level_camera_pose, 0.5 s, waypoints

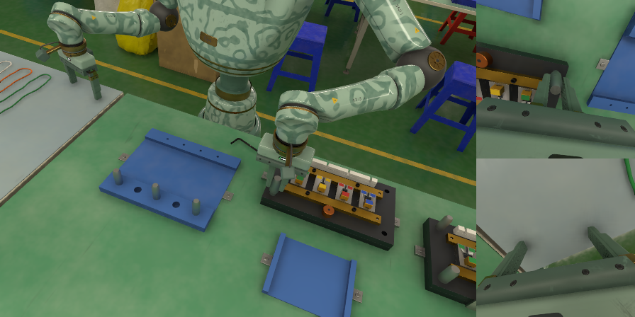R -411 630 851, 0 100 0, -80 0 60, 110. L 150 575 472, 0 100 0, -93 0 36, 21. Base. Camera 644, 8 73 68, 99 -11 0
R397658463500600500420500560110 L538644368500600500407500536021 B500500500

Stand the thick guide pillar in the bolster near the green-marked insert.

L537645368500600500407500536000
